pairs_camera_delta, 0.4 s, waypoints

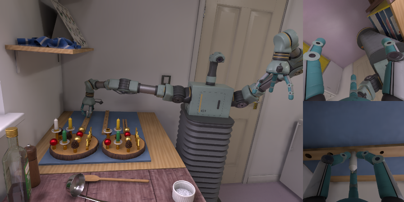R -487 106 1411, -19 94 28, -41 18 -90, 18, tips 0 -17 146, 15 8 147, -15 9 146. L 572 -41 880, -8 96 27, -100 -8 -1, 142, tips 0 82 147, 71 -41 147, -71 -41 147. Base. Camera 568, 8 -96 -27

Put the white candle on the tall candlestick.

R: position x=+0 y=+0 z=+0 grip=-18 thumb thumb_x=+0 thumb_y=+12 thumb_z=-4 index index_x=-16 index_y=-9 index_z=-8 middle middle_x=+14 middle_y=-9 middle_z=-7 | L: position x=+0 y=+0 z=+0 | base forward=+0 left=+0 turn_left=+0.0
